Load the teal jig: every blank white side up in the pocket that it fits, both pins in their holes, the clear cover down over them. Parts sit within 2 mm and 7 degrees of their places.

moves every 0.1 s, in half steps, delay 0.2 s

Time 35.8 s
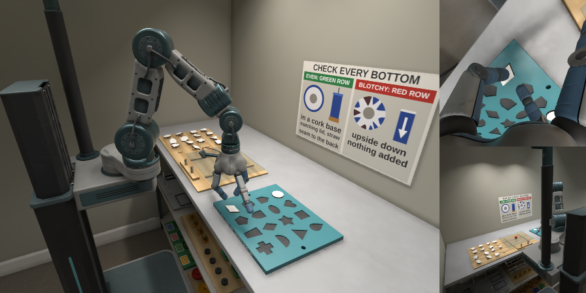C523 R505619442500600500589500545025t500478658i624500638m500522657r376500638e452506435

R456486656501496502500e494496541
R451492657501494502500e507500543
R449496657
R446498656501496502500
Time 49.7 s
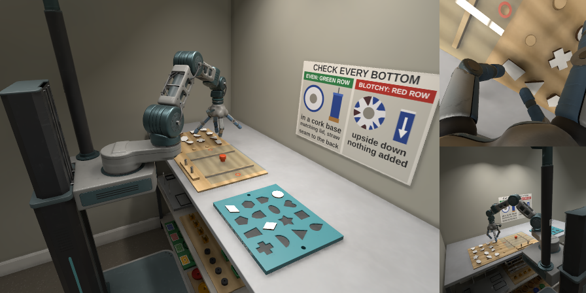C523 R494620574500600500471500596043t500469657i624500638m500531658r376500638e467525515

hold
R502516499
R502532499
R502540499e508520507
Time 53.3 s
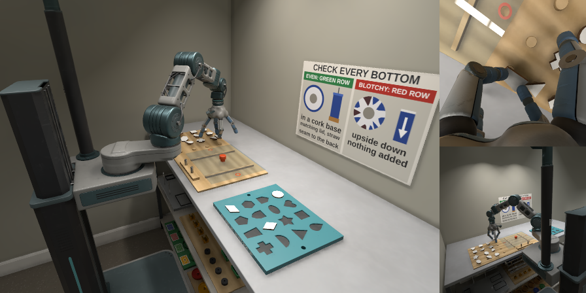C523 R495620572500600500474500597028t500477657i598500656m500523658r401500655e468525513

R520478368500530500500
R522488349500534500500r499500499
R525494339498536501500
R525496336498536501500
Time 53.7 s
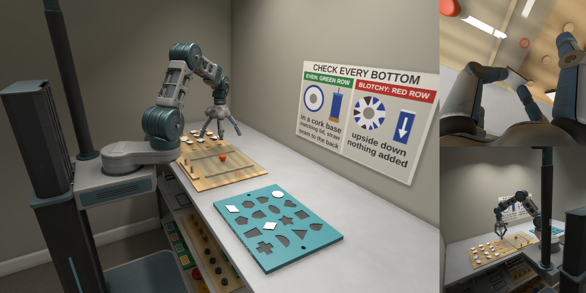C523 R499616547501600501494500600028t500477657i597500656m500523658r402500656e467515492

R525498336498536501500r501500500
R524500338498536501500
R524500338498538501500e483486396
R525500336498538501500
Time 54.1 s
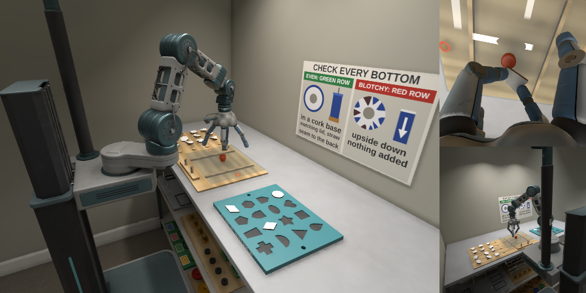C523 R505615513501600500521499598028t500477657i597500656m500523658r402500656e464509469

R525502336498536501500
R526504338498536501500
R525504339498536501500
R525506336499536498500
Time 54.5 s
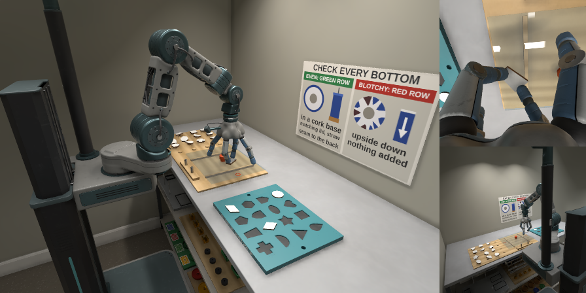C523 R511616474500600500549500587028t500477657i597500656m500523658r403500656e460507450

R525508336499536498500
R525512339498536501500
R525514339498538501500
R526518341499538498500
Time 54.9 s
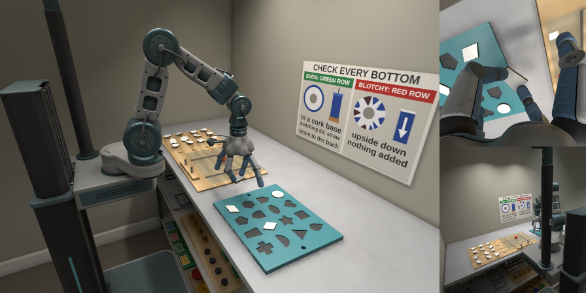C523 R516617444500600500568500573028t500477657i597500656m500523658r403500656e460508436

R523522343499536498500
R521526360499532498500e526530436
R518528385499528498500
R513522418497520500500
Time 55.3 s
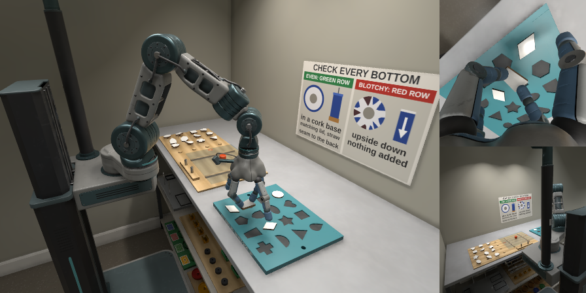C523 R521623408500600501586500551028t500477657i597500656m500523658r403500656e465513422

R508516453497512500500
R505510478499506498500
hold
hold
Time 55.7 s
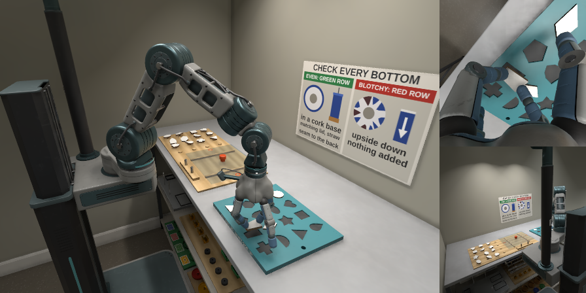C523 R523626399500600500590500544028t500477657i597500656m500523658r403500656e469516416

hold
hold
hold
hold
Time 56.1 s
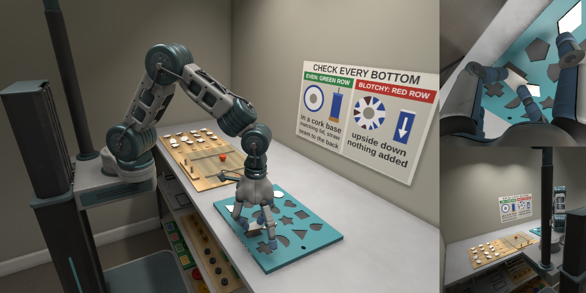C523 R523626399500600500590500544028t500477657i597500656m500523658r403500656e468516416

R501512502
R501524502
R500526503
R498518501
R500512500
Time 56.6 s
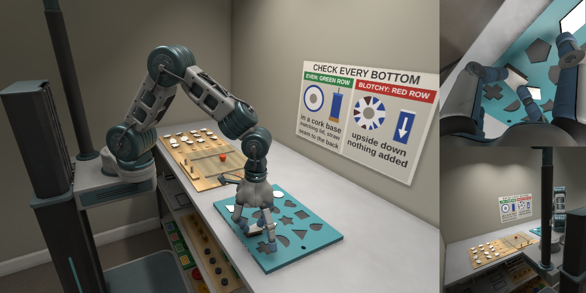C523 R523630399500600500590500544028t500477657i597500656m500523658r403500656e470518416

R500508500
R500506500
R500504500
hold
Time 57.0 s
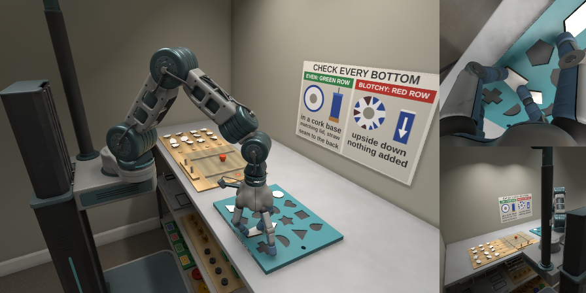C523 R523632399500600500590500544028t500477657i597500656m500523658r403500656e471518416

hold
Rt500509496i503500499m500485493r498500499
Rt500503498i512500493m500493496r488500494
Rt500497500i519500489m500502499r481500489
Rt500495500i515500490m500505500r480500487
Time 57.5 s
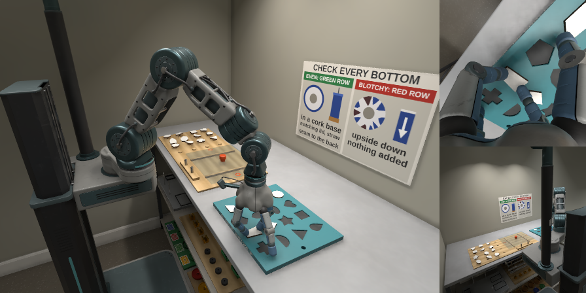C523 R523632399500600500590500544028t500476657i601500654m500523657r400500654e471519416

Rt500495501i514500490m500507501r486500490
Ri511500491r489500491
R501494502
R500484503t500501500m500501500
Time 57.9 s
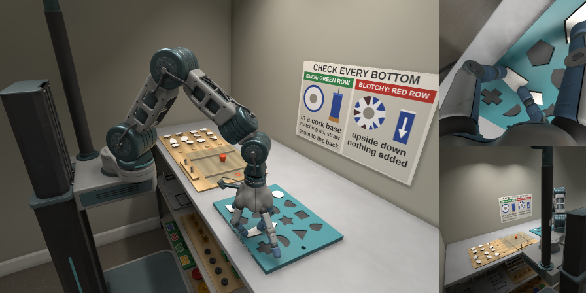C523 R523632399500600500590500544038t500471657i619500642m500528657r380500641e472519416

R494468515t500499500m500501500
R487450538m500501500
R480442575498502501500
R469452615498506501500
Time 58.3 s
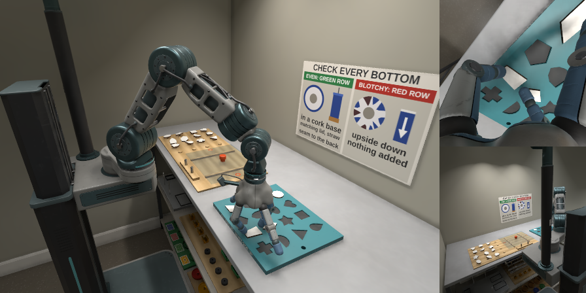C523 R522627401500600500590500544039t500471657i623500639m500529658r376500638e467515418

R460466642501508502500
R456476653501508502500
R456484656501510502500e461480554
R455490659501512502500e470486549
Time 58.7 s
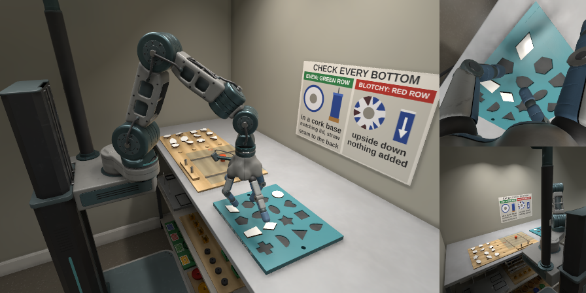C523 R515618426500600499592500540041t500470658i624500639m500530658r376500638e457508432

R454494657501512502500
R455496659501512502500
R457496660503512500500
R455498659503510500500
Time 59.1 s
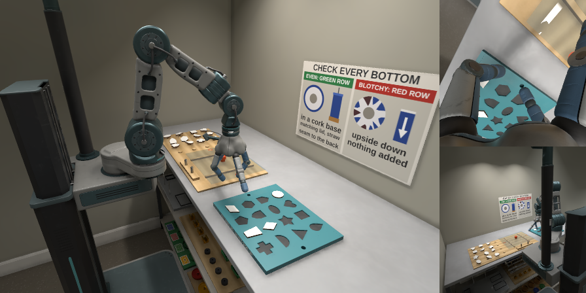C523 R505616459500600499595500532041t500470658i624500639m500530658r376500638e452505443

R455500659501510502500
R455500659501512502500
R454500657501512502500
R456502656503512500500
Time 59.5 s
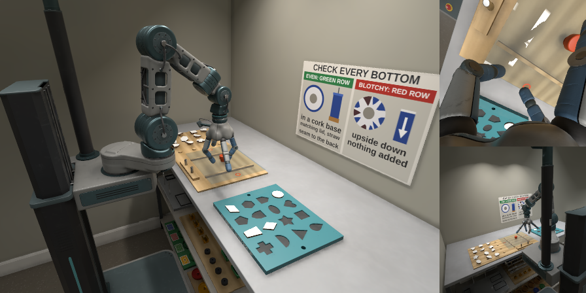C523 R496616492500600499597500524041t500470658i624500639m500530658r376500638e454505458

R456504656503510500500
R456504656502510499500e515516606
R456504656500512500500e511522609
R456506656503512500500
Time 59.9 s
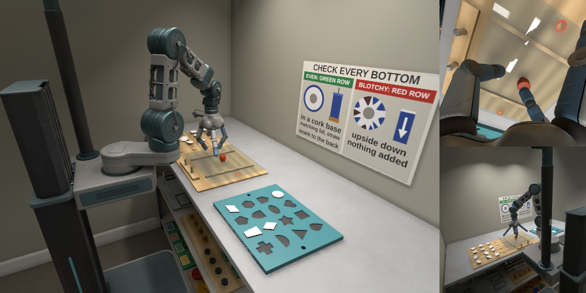C523 R485616529500600499599500514041t500470658i624500639m500530658r376500638e457507479

R456510656503512500500
R458510652502512499500
R464510637502510499500
R470510613502508499500
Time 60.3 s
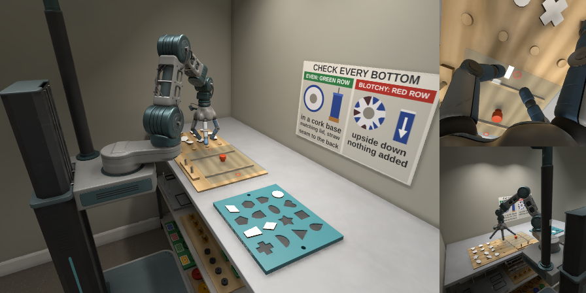C523 R476618558500600499600500506041t500470658i624500639m500530658r376500638e457513505

R478510582503506500500
R488508548503504500500
R498504522
R501500507
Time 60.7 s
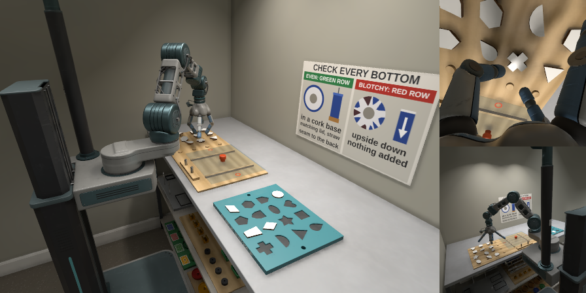C523 R470620580500600499600500501041t500470658i624500638m500530658r376500638e454519520

hold
hold
hold
hold
R502518499
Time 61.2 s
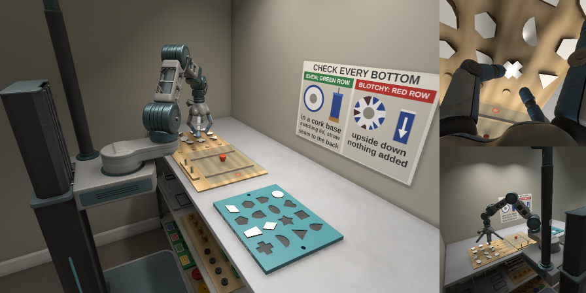C523 R469620581500600500600500501041t500470658i624500638m500530658r376500638e454519521

R499534498
R499542498
R499538498
R500528500502500499500
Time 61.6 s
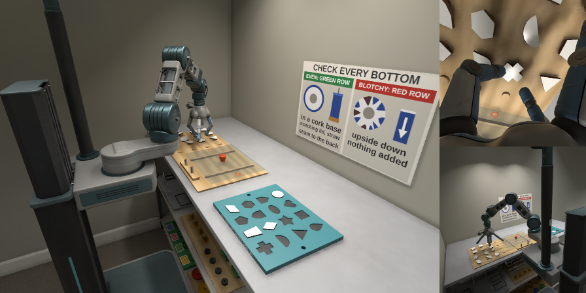C523 R469626581500600499600500501041t500470658i624500638m500530658r376500638e455521523

R500520500
R500510500
R500504500
hold
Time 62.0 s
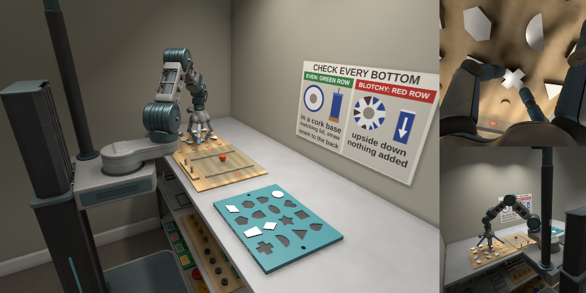C523 R469630581500600500600500501041t500470658i624500638m500530658r376500638e455523524

Rt500505500m500495500
hold
Rt500505500m500495500
Rt500505500m500495500
Rt500505500m500494500
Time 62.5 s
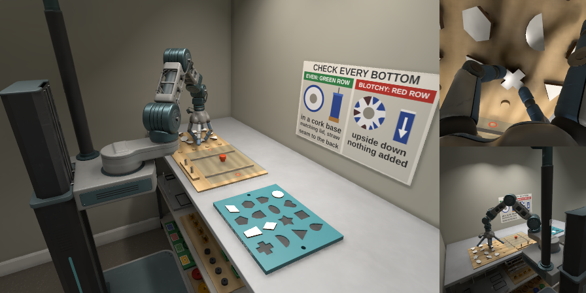C523 R469631581500600500600500501033t500474658i624500638m500526658r376500638e455523524

Rt500505500
Rt500505500m500495500
Rt500503499m500495498
R502504499t500507496i496500504m500489494r503500502
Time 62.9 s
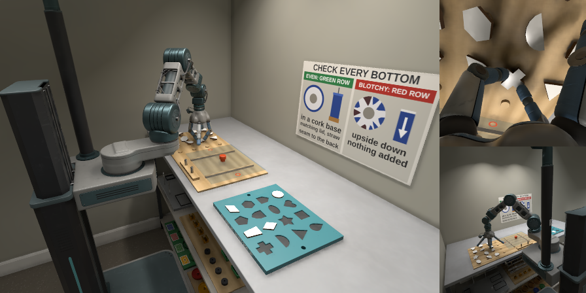C523 R469630581500600500600500501025t500479659i624500638m500523659r376500638e455523524

Rt500510494i493500506m500483491r507500506
R502502499
R500488500i493500505r507500505
R500474500i493500505r507500505
R500464500i493500505r507500505
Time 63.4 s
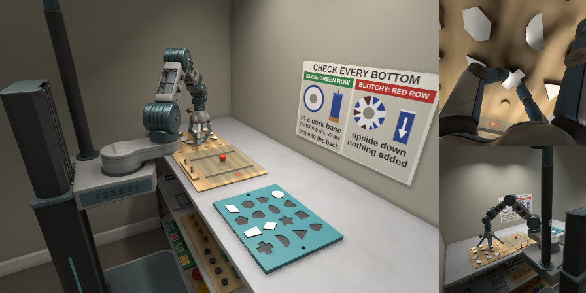C523 R469630581500600500600500501026t500478658i617500644m500523658r383500644e455523524

R500466500i493500505r507500505
R500478500i493500505r507500505
Ri493500504r507500504
Ri494500504r507500504
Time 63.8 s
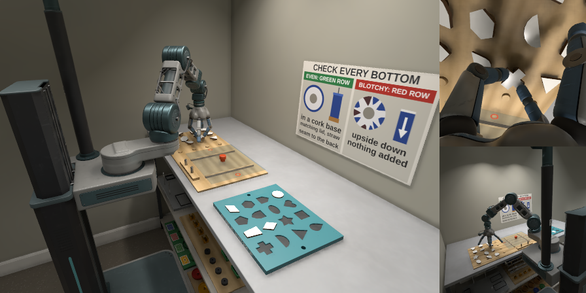C523 R469623581500600500600500501026t500478658i609500650m500523658r391500650e454520521

Rr507500504
Ri496500502r507500504
R502494499i499500500r506500503
R502486496
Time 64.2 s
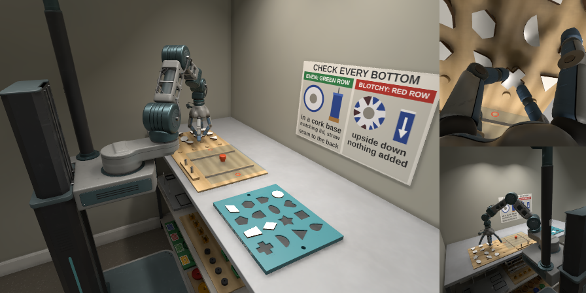C523 R469623581500600500600500501026t500478658i603500654m500523658r399500654e454520521

R508476475500498500500i499500500
R516470443500496500500i497500501
R527472409500494500500i496500502
R536478379498492501500
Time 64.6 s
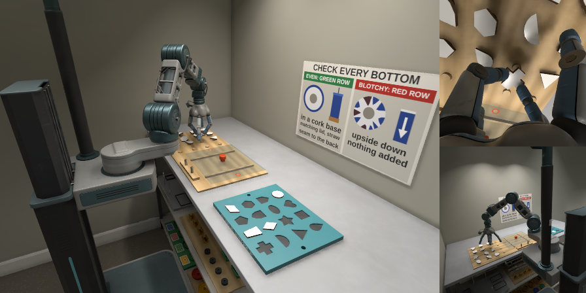C523 R470620578500600500600500502026t500478658i601500654m500523658r403500656e455517515

R543488358498490501500
R545494348498490501500
R546496346498490501500e509478380
R544498347498490501500e505482381
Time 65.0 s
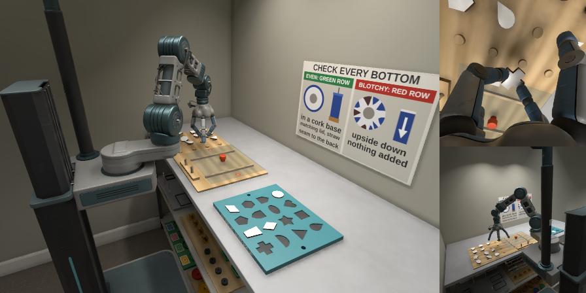C523 R479616552500600501600500508026t500478658i598500656m500523658r403500656e457509493

R546498346498490501500
R547500347498490501500
R545500348497490500500
R546500346497490500500
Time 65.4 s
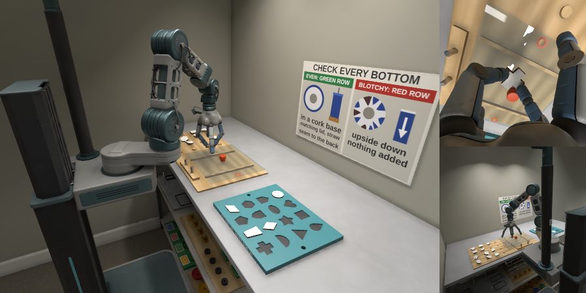C523 R488615519500600501599500515026t500478658i598500656m500523658r403500656e457506468

R546500346500490500500
R547502347500492500500
R545502348497492500500
R546502350497490500500
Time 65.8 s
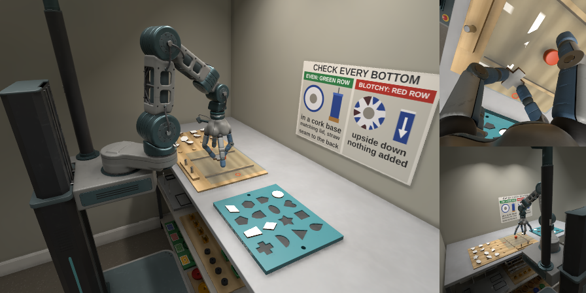C523 R498616487500600501597500523026t500478658i598500656m500523658r403500656e453505451

R546504350497490500500
R545508348499490498500
R545508348499490498500
R547510347499490498500e531518439
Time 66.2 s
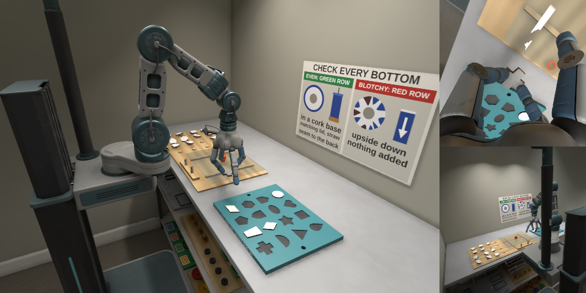C523 R508616455500600500596500529026t500478658i598500656m500523658r403500656e455506439

R547512347497490500500e537524434
R545514348497490500500e541528436
R545516351499490498500
R546520356499490498500
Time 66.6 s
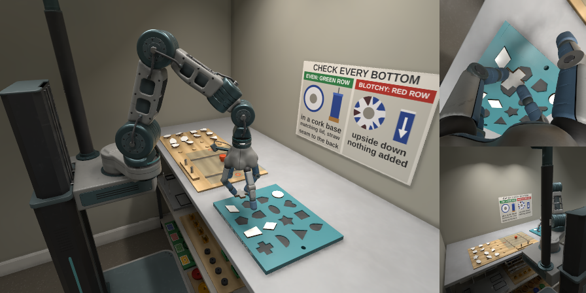C523 R519619419499600500593501537026t500478658i598500656m500523658r403500656e462510426

R541524369499492498500
R536526392499492498500
R527522425499494498500
R516514456
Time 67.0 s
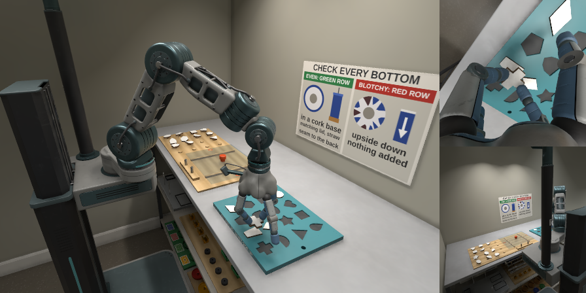C523 R526623393499600501591500542026t500478658i598500656m500523658r403500656e471519413

R509508480
hold
hold
hold
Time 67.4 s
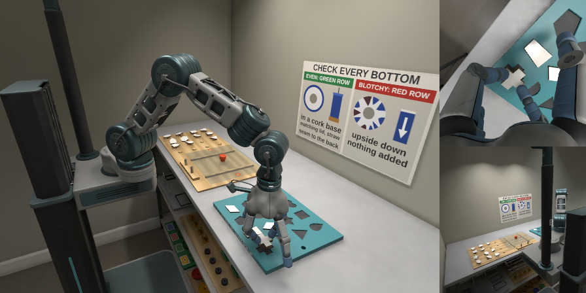C523 R529626384500600501590500544026t500478658i598500656m500523658r403500656e474522409

hold
R501500502500498500500
R501506502
R502518503
